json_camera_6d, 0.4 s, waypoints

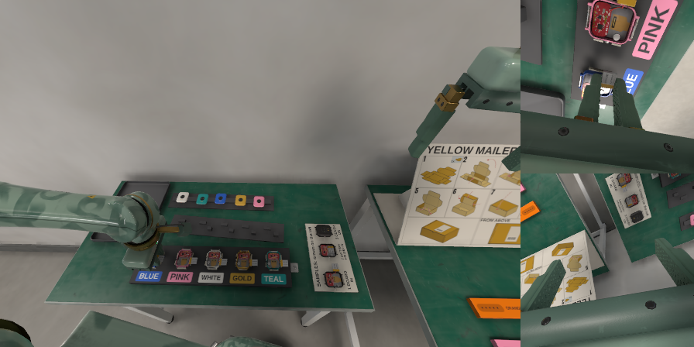R 282 -27 275, 0 68 74, -98 -16 15, 110. L -268 217 520, -15 67 73, -2 74 -68, 16. Base. Camera 584, 0 -68 -74
{"right": {"position": [0.282, -0.027, 0.275], "rotation": [-0.221, 0.719, -0.659, -0.975, -0.163, 0.149], "gripper": 0.110}, "left": {"position": [-0.268, 0.217, 0.520], "rotation": [0.989, 0.114, 0.099, -0.017, 0.737, -0.675], "gripper": 0.016}, "base": [0.000, 0.000, 0.000]}

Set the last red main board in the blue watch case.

{"right": {"position": [0.282, -0.028, 0.275], "rotation": [-0.221, 0.718, -0.660, -0.975, -0.163, 0.149], "gripper": 0.110}, "left": {"position": [-0.267, 0.226, 0.531], "rotation": [0.988, 0.122, 0.099, -0.021, 0.729, -0.685], "gripper": 0.013}, "base": [0.000, 0.000, 0.000]}
